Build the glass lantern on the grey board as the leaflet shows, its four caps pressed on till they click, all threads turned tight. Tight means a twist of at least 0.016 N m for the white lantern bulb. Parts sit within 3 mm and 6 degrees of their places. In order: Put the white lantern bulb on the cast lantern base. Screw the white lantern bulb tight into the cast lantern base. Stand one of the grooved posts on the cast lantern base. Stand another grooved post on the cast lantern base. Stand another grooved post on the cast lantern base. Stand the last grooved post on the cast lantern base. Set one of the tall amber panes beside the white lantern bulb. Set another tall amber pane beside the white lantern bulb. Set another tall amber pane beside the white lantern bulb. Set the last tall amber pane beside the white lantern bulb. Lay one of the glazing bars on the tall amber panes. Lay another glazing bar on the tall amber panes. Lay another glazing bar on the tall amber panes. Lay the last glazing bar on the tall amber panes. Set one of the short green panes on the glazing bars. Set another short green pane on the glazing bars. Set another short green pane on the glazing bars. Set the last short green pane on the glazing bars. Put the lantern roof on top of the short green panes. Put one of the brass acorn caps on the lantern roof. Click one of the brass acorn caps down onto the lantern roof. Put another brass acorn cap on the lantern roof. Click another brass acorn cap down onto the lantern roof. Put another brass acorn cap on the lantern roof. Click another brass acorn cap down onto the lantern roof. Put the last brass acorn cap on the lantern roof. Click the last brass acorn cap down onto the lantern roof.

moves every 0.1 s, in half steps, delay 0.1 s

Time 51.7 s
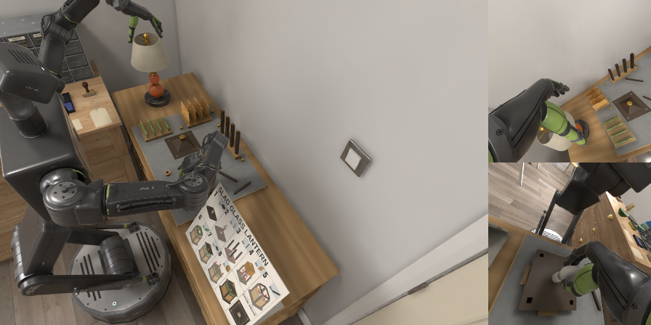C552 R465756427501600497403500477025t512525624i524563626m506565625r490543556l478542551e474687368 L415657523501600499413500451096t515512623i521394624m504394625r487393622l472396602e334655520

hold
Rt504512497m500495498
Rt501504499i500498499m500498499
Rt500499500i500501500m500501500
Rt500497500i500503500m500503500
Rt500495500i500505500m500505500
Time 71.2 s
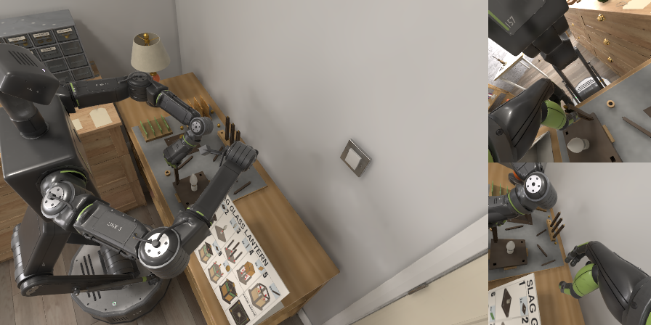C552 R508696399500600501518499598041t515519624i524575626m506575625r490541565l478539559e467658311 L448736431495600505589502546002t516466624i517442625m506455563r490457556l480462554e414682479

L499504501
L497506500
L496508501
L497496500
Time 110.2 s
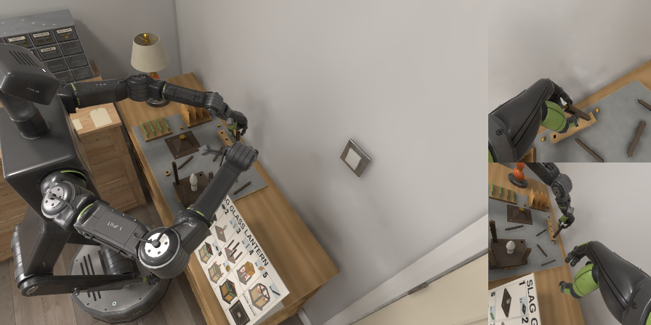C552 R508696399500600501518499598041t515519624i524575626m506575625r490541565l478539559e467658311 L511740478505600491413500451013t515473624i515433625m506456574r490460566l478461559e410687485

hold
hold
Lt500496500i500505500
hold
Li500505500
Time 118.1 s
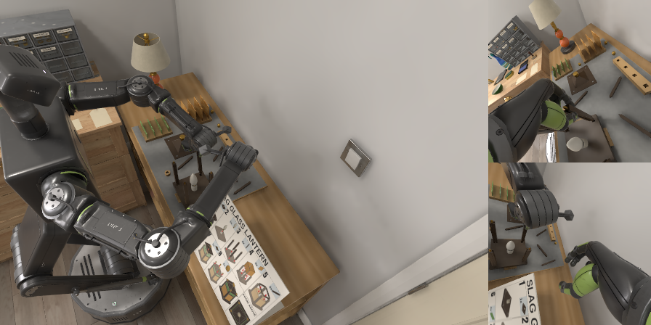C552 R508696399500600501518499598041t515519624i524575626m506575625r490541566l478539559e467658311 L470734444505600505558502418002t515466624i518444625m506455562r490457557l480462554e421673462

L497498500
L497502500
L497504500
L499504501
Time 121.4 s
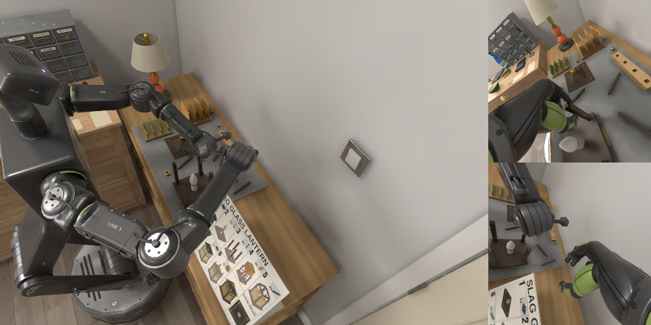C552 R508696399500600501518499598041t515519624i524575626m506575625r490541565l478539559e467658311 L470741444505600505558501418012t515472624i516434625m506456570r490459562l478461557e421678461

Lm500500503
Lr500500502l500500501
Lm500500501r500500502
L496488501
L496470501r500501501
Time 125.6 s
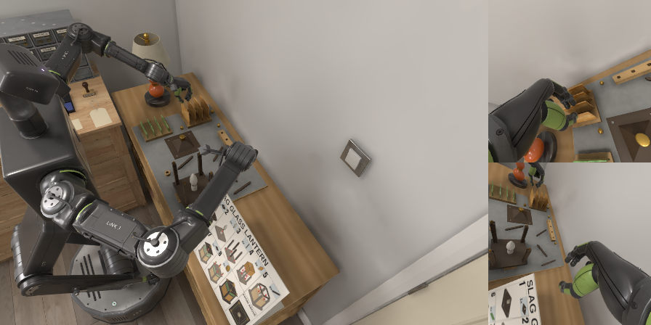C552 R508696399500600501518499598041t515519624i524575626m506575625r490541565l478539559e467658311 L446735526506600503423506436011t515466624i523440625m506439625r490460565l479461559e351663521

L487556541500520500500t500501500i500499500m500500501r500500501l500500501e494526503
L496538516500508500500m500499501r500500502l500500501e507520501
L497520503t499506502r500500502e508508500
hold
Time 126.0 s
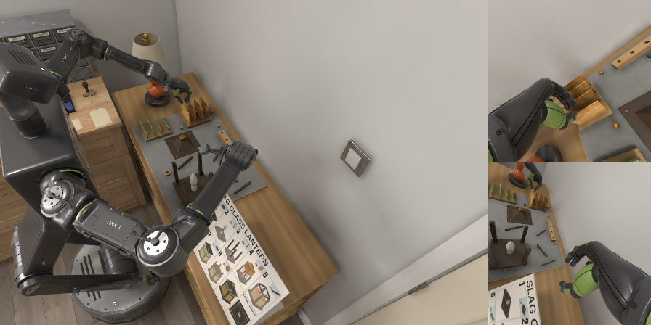C552 R508696400500600501518499598041t515519624i524575626m506575625r490541565l478539559e467658311 L443747537506600502413506451009t515465623i523441625m506440625r490460566l479461559e348669522

hold
hold
hold
hold
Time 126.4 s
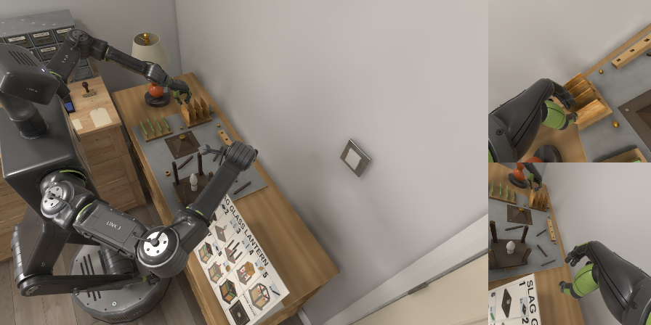C552 R508696400500600501518499598041t515519624i524575626m506575625r490541566l478539559e467658311 L443748537506600503413507451013t515467625i523440625m506439625r490460566l478461560e348669522

hold
hold
hold
L501496496
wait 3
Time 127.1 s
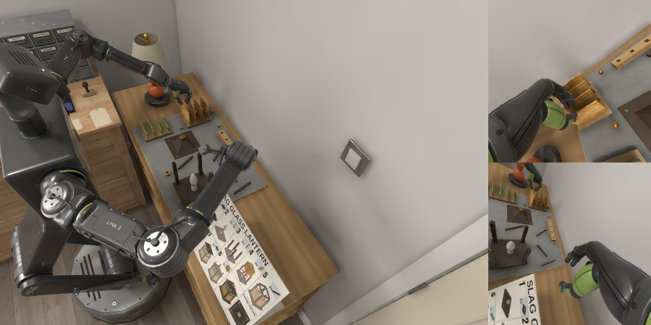C552 R508696400500600501518499598041t515519624i524575626m506575625r490541565l478539559e467658311 L443747536506600503413507451013t515467625i523440625m506439625r490460566l478461560e349669522

L500504492
L503512486499500499500
L506522483
L504528484
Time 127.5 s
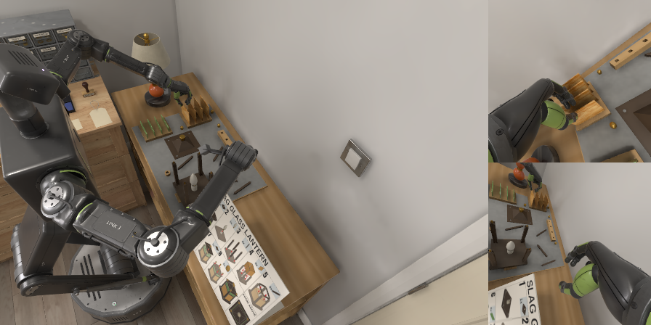C552 R508696400500600501518499598041t515519624i524575626m506575625r490541565l478539559e467658311 L444749535507600502413507451013t515467625i523440625m506439625r490460566l478461560e349670522

L501526490
L500518494
L499508499
L499502499
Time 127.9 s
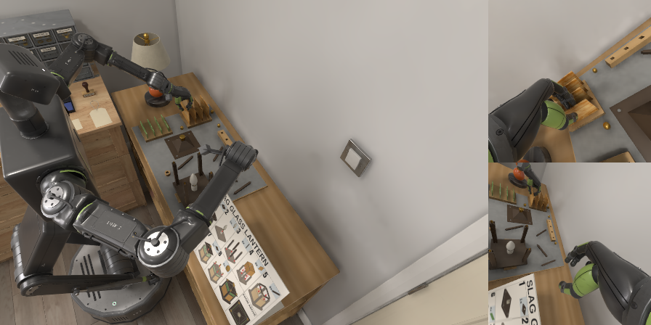C552 R508696400500600501518499598041t515519624i524575626m506575625r490541566l478539559e467658311 L445754533507600502413507451013t515467625i523440625m506439625r490460566l478461560e351673522

L499498499
hold
Lt500493500i500504500m500505500
hold
Lt500493500i500505500m500505500
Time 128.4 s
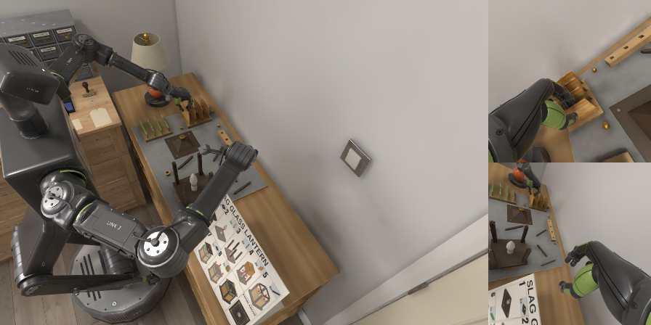C552 R508696399500600501518499598041t515519624i524575626m506575625r490541565l478539559e467658311 L445755533507600502413507451011t515466625i524440625m506440626r490460566l478461560e352673522

Lt500494500i500505500m500506500
Li500505500
Lt500498499i500502500m500501499
Lt501490496i499503498m500503497r500500499l501500499
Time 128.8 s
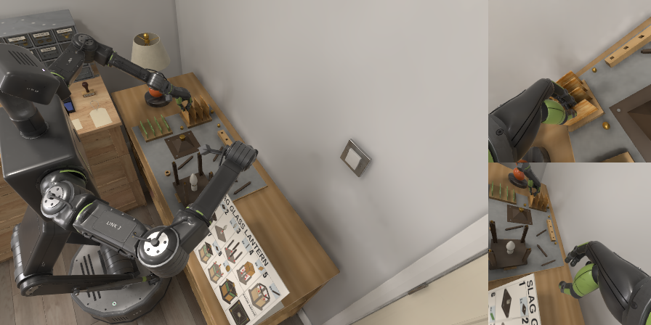C552 R508696399500600501518499598041t515519624i524575626m506575625r490541565l478539559e467658311 L445755533507600502413507451000t515460625i524445626m506445626r490460566l478461560e352673522

Lt502483493i498505497m500506496r500500497l501500497
Lt502479491i498508496m499509495
Lt502481492r500500497l501500497
Li498509497r500500497l501500497
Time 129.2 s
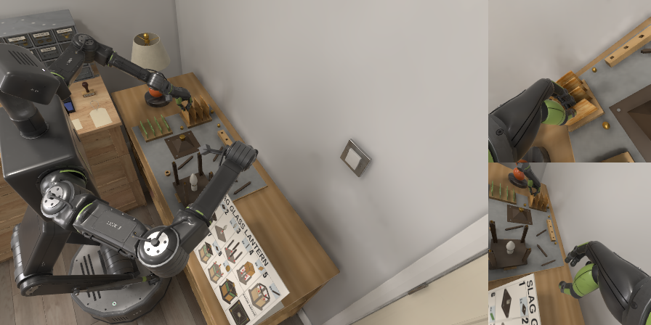C552 R508696400500600501518499598041t515519624i524575626m506575625r490541566l478539559e467658311 L445755533507600502413507451000t515458624i523445625m507445625r490460564l479461557e352673522

Lt502482493l501501498
hold
hold
hold
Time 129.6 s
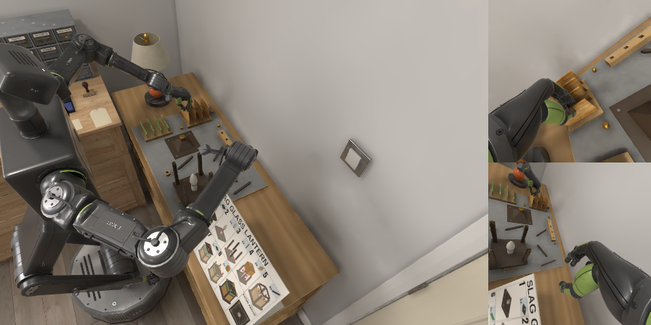C552 R508696400500600501518499598041t515519624i524575626m506575625r490541566l478539559e467658311 L445755533507600502413507451000t515458624i523445625m506445625r490460561l480461555e352673522

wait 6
L499492499
L499486499
L499480499
L497474497500502500500
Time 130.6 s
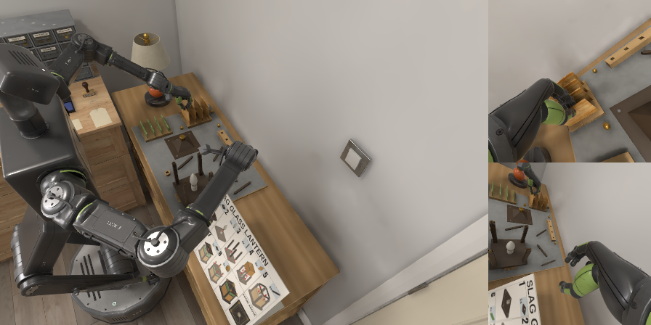C552 R508696400500600501518499598041t515519624i524575626m506575625r490541566l478539559e467658311 L445754533507600502413507451000t515458624i523445625m506445625r490460561l480462555e351673522

L497450494
L501424487500504500500e487462499
L507408468500512500500e489456497
L510402445500522500500e490458496
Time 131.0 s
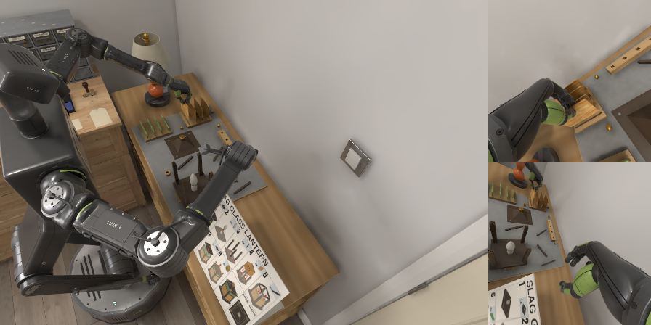C552 R508696400500600501518499598041t515519624i524575626m506575625r490541565l478539559e467658311 L445741531507600502412507454000t515458624i523445625m506445625r490460561l480462555e348668522

L515410424500528503500
L517422412500532503500
L522434403499536501500
L522446400500538500500
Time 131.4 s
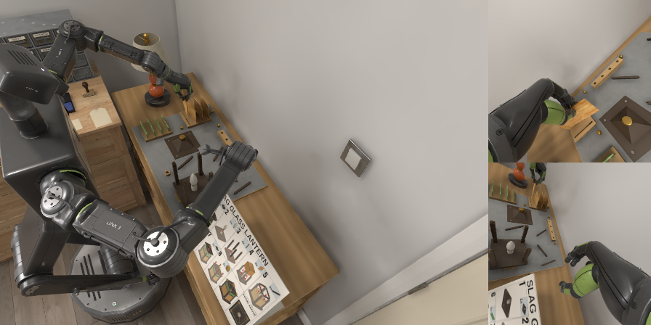C552 R508696399500600501518499598041t515519624i524575626m506575625r490541566l478539559e467658311 L449723514506600501404506475000t515458624i523445625m506445625r490460561l480462555e347660521

L522454394500540500500e535470490
L522460391499542501500
L522462388499542501500
L522470388500542500500
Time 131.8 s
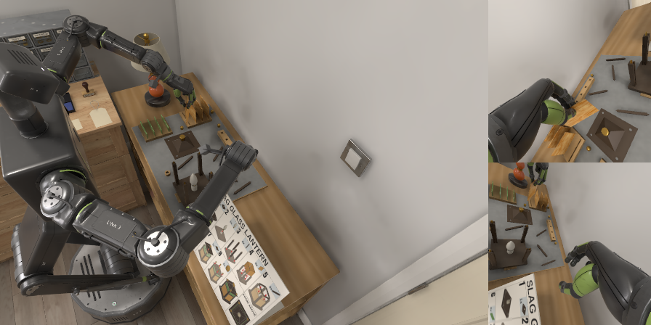C552 R508696400500600501518499598041t515519624i524575626m506575625r490541566l478539559e467658311 L453714493506600499400506501000t515458624i523445625m506445625r490460561l480462555e354654519

L522474388500544500500e559484480
L522476388500542500500e564484476
L522478388499542499500e568494475
L520484387497542500500e571500472
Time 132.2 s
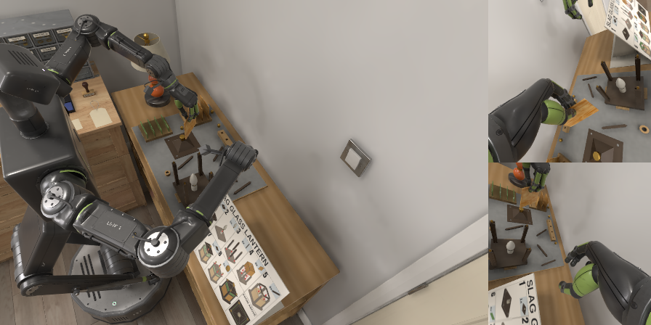C552 R508696399500600501518499598041t515519624i524575626m506575625r490541566l478539559e467658311 L459708465505600498407505537000t515458624i523445625m506445625r490460561l480462555e367650515

L522486386499544499500e577506466
L523490387499544499500e579512461
L522492388499542499500e579516455
L520494387499542499500e581522448
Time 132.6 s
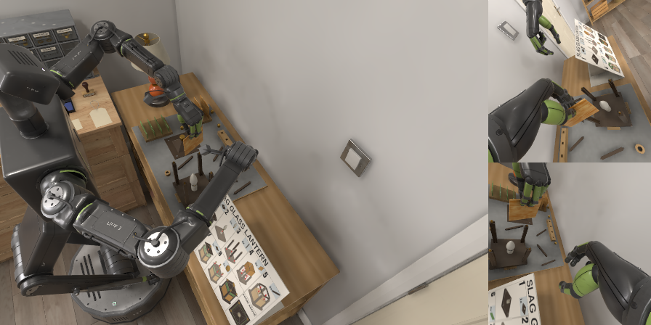C552 R508696399500600501518499598041t515519624i524575626m506575625r490541566l478539559e467658311 L463706443504600496422506563000t515458624i523445625m506445625r490460561l480462555e384651507

L519500391499542499500e577526444
L516506402499538499500e568528444
L510510431497526497500
L506510463497514497500
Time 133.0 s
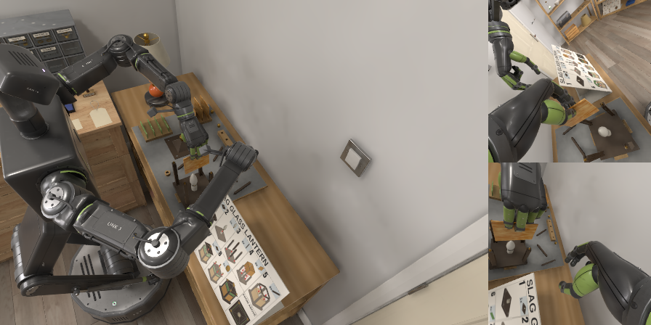C552 R508696399500600501518499598041t515519624i524575626m506575625r490541565l478539559e467658311 L469707417503600494448507585000t515458624i523445625m506445625r490460561l480462555e401655495

L500506489
hold
L496498501
hold
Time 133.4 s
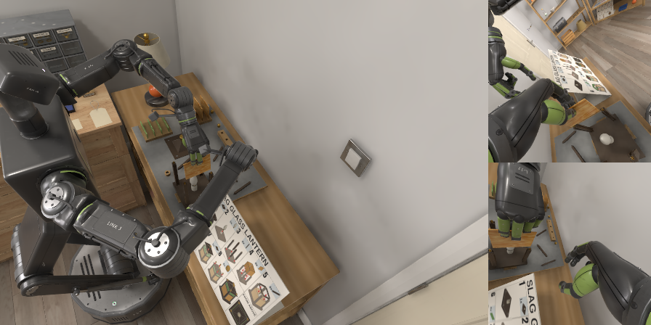C552 R508696399500600501518499598041t515519624i524575626m506575625r490541566l478539559e467658311 L469708414503600493451508587000t515458624i523445625m506445625r490460561l480462555e404658492

hold
hold
hold
L496498504
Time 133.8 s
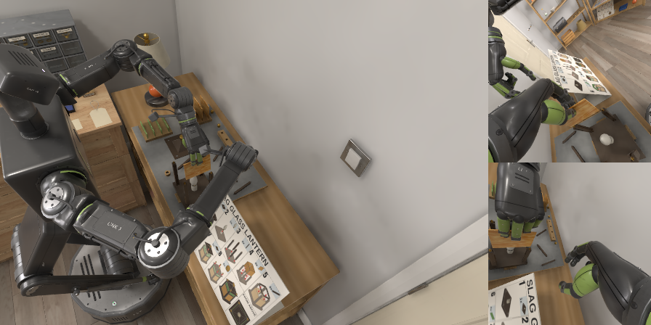C552 R508696399500600501518499598041t515519624i524575626m506575625r490541565l478539559e467658311 L469708414503600493451508587000t515458624i523445625m506445625r490460561l480462555e404658492

hold
hold
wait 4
L496502499500502500500
L494508497499502501500
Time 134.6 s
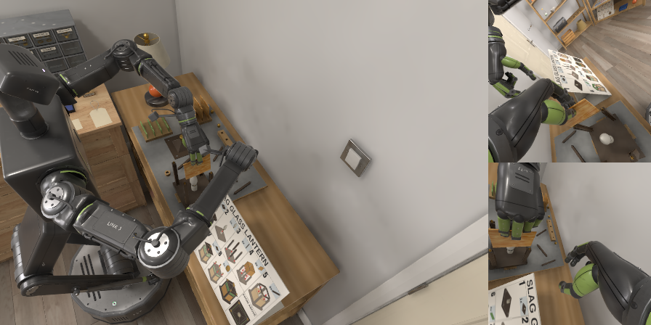C552 R508696399500600501518499598041t515519624i524575626m506575625r490541566l478539559e467658311 L469708414503600493451508587000t515458624i523445625m506445625r490460561l480462555e404658493

L494512497
L494512500499502501500
L497510500
L500506500
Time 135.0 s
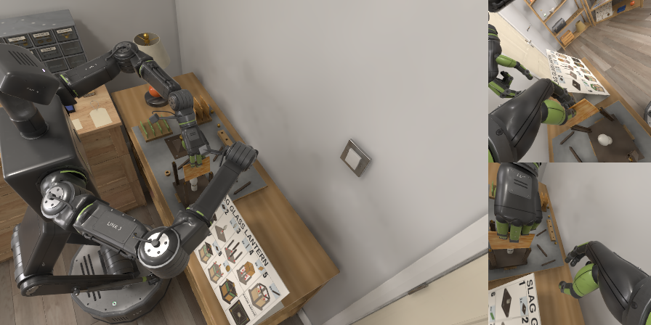C552 R508696399500600501518499598041t515519624i524575626m506575625r490541565l478539559e467658311 L469711413502600492452508588000t515458624i523445625m506445625r490460561l480462555e404661493

L500506497
L500506497
L497504497
L494502500
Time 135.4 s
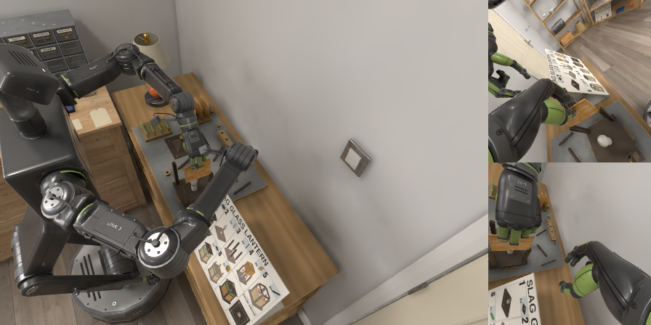C552 R508696399500600501518499598041t515519624i524575626m506575625r490541566l478539559e467658311 L469713413502600492453508588000t515458624i523445625m506445625r490460561l480462555e405662492

L492500503
L494500506
L497500506
L499500504
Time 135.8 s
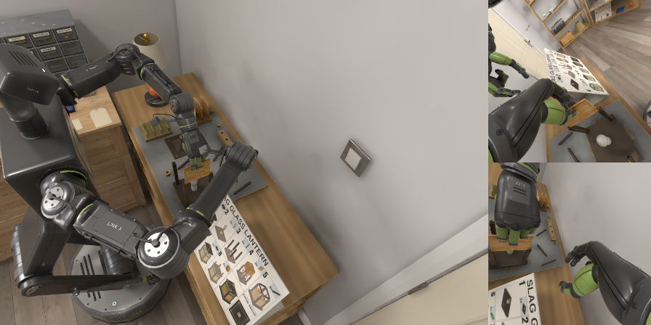C552 R508696399500600501518499598041t515519624i524575626m506575625r490541566l478539559e467658311 L469714413502600492453508588000t515458624i523445625m506445625r490460561l480462555e405662493

L500502500
L497502497
hold
hold
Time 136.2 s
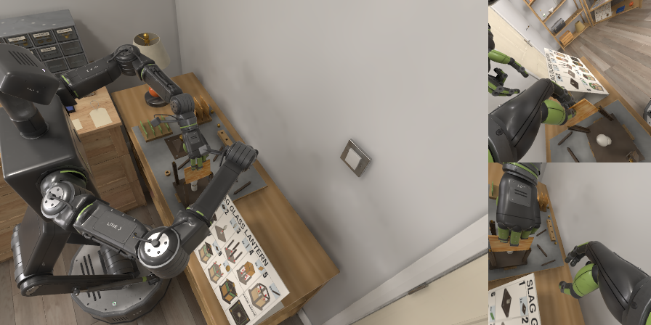C552 R508696399500600501518499598041t515519624i524575626m506575625r490541565l478539559e467658311 L469715413502600492453508588000t515458624i523445625m506445625r490460561l480462555e405663492

hold
L499502499t501489496i499505498m500505497
L500510497
L499514499
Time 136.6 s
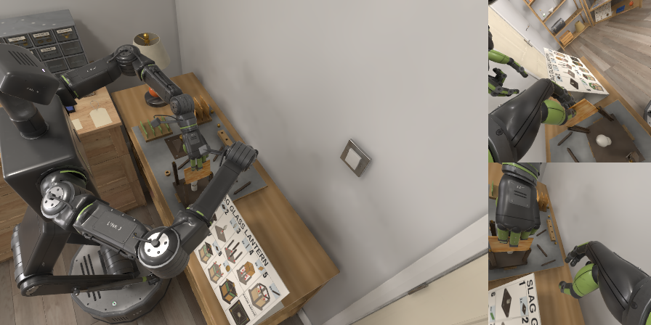C552 R508696399500600501518499598041t515519624i524575626m506575625r490541566l478539559e467658311 L469716413502600492453508588000t515458624i523445625m506445625r490460561l480462555e405663492

L496512501i499506498
L494514503e500500500
L494516506t501491497i499504499m500505498e500502500
L494516506e500512503
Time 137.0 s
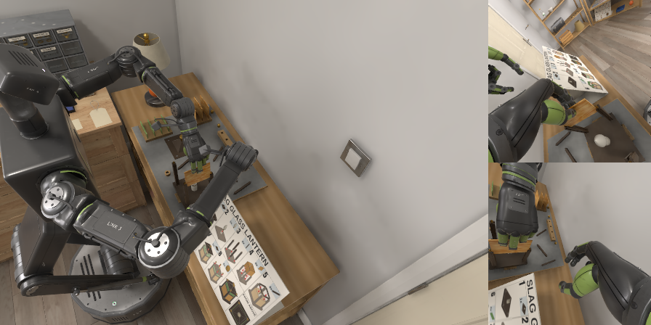C552 R508696399500600501518499598041t515519624i524575626m506575625r490541566l478539559e467658311 L469719413502600492452508588000t515458624i523445626m506445625r490460561l480462555e405664492

L494520506
L496526501
L499534499
L499540496
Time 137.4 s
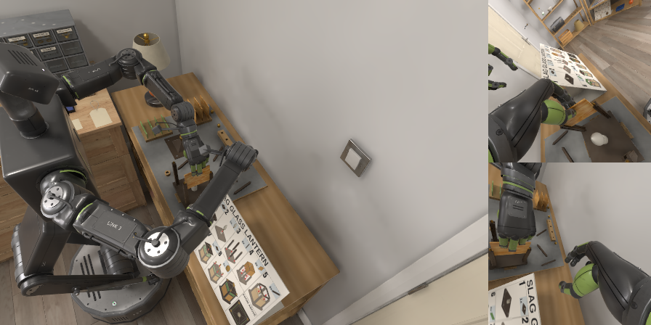C552 R508696399500600501518499598041t515519624i524575626m506575625r490541566l478539559e467657311 L469725414502600492453508588000t515459624i522444626m506445625r490460561l480462555e405667493

L499548496
L499556499e506530494
L497562503e506528494
L496558504e503532494
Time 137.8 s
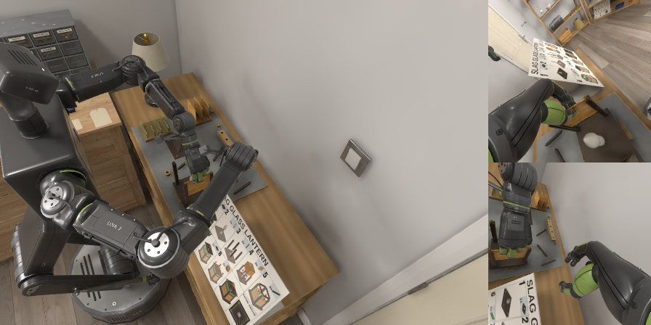C552 R508696399500600501518499598041t515519624i524575626m506575625r490541566l478539559e467657311 L469735413502600492452508588000t515459624i522444626m506445625r490460561l480462555e407673492

Re503502503 L496550501
L497534500500498497500
L496530501
L497512500
